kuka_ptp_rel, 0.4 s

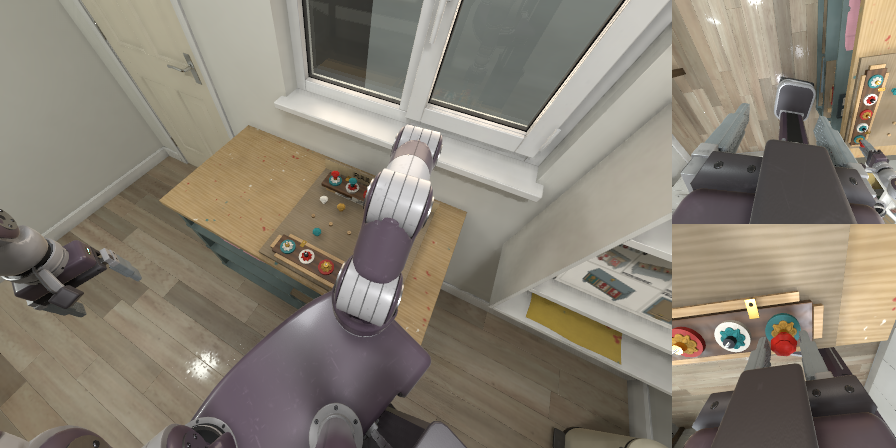R joints 65 45 41 129 0 -36 4, 121 -320 88, 0 0 -100, -93 -36 0, 43. L joints -2 10 8 106 0 56 2, 415 177 413, 0 0 -100, 0 -100 0, 94. Torso joints 820. Base. Head -43 57. Camera -8 -49 902, 40 -37 -84, -68 -73 0

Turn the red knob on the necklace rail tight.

R: PTP_REL {A1 0.28, A2 -0.43, A3 0.73, A4 -0.45, A5 -0.45, A6 0.01, A7 -47.89}
